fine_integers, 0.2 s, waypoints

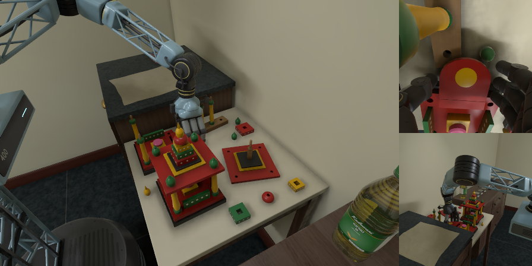R 660 84 803, -13 -6 -99, 16 -99 4, 95, tips 0 -60 176, 30 58 178, 0 58 178, -30 58 178. Base. Camera 504 -579 1364, 24 74 -63, 93 -36 -7
66023,8407,80299,30764,2361,-2132,9521,0,-6033,17602,3034,5820,17786,0,5817,17777,-3034,5828,17793,0,0,0

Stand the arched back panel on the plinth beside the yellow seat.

66045,8380,80339,30764,2366,-2101,8899,0,-5583,17602,3034,5470,17786,0,5417,17777,-3034,5478,17793,12,0,0
